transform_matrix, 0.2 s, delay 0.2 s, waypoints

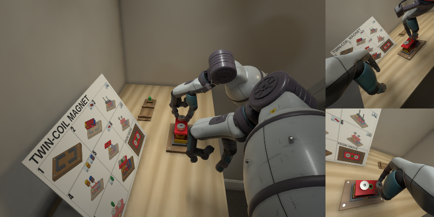R 634 -217 93, 1 1 -100, 94 -35 1, 11, tips 22 38 153, 23 83 154, 9 56 79. L 520 59 154, 1 0 -100, -98 18 -1, 29, tips 22 -24 154, 22 -92 155, 9 -54 92. Base. Camera 523 478 570, 22 -81 -54, -96 -27 0
right matrix: 0.349 0.937 0.011 0.634 0.937 -0.349 0.012 -0.217 0.014 0.006 -1.000 0.093; gripper: 0.011; thumb: 0.022 0.038 0.153; index: 0.023 0.083 0.154; middle: 0.009 0.056 0.079
left matrix: -0.177 -0.984 0.006 0.520 -0.984 0.177 0.000 0.059 -0.001 -0.005 -1.000 0.154; gripper: 0.029; thumb: 0.022 -0.024 0.154; index: 0.022 -0.092 0.155; middle: 0.009 -0.054 0.092
base: 0.000 0.000 0.000

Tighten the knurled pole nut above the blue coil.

right matrix: 0.739 0.674 0.006 0.634 0.674 -0.739 -0.013 -0.216 -0.005 0.013 -1.000 0.093; gripper: 0.000; thumb: 0.022 0.045 0.151; index: 0.024 0.076 0.153
left matrix: -0.177 -0.984 0.005 0.520 -0.984 0.177 0.000 0.058 -0.001 -0.005 -1.000 0.154; middle: 0.009 -0.055 0.092
base: -0.001 0.000 0.000
